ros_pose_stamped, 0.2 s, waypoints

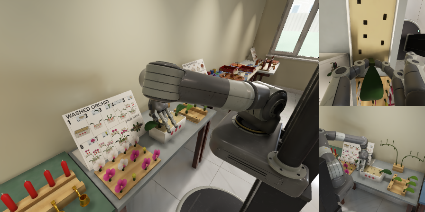R 511 30 107, -11 -7 -99, -99 -1 11, 11, tips 0 -18 175, 30 102 174, 0 16 177, -30 95 176. Base. Camera 24 621 642, 56 -67 -48, -76 -65 3
pose: {position: {x: 0.5107, y: 0.0296, z: 0.1071}, orientation: {x: 0.710, y: -0.701, z: -0.013, w: 0.065}}
gripper: {position: 0.0108}
thumb: {thumb_x: 0.0000, thumb_y: -0.0184, thumb_z: 0.1747}
index: {index_x: 0.0303, index_y: 0.1018, index_z: 0.1741}
middle: {middle_x: 0.0000, middle_y: 0.0157, middle_z: 0.1771}
ring: {ring_x: -0.0303, ring_y: 0.0950, ring_z: 0.1759}
base: {forward: 0.0000, left: 0.0000, turn_left: 0.000}

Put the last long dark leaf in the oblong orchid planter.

pose: {position: {x: 0.5108, y: 0.0297, z: 0.1013}, orientation: {x: 0.710, y: -0.701, z: -0.012, w: 0.064}}
gripper: {position: 0.0003}
thumb: {thumb_x: 0.0000, thumb_y: 0.0091, thumb_z: 0.1610}
index: {index_x: 0.0303, index_y: 0.1077, index_z: 0.1695}
middle: {middle_x: 0.0000, middle_y: -0.0274, middle_z: 0.1511}
ring: {ring_x: -0.0303, ring_y: 0.0947, ring_z: 0.1761}
base: {forward: 0.0000, left: 0.0000, turn_left: -0.001}
